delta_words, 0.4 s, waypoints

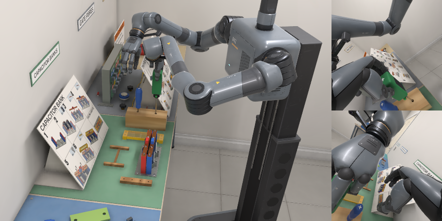R -103 755 1573, -6 98 -20, -34 -21 -92, 59, tips 17 9 124, 27 84 125, 6 84 125, -13 40 66. L 14 783 1579, 2 99 13, -10 13 -99, 36, tips 16 -20 123, 26 -72 125, 6 -72 125, -14 -43 56. Base. Camera 1056, 3 52 85, 100 -6 0

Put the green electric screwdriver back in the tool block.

R right 1 near 1 open 1t500499500i500500500m500500500r500500500 L down 8 tipaway 1 close 15t507455481i499522493m500521492r500501500 B500500500
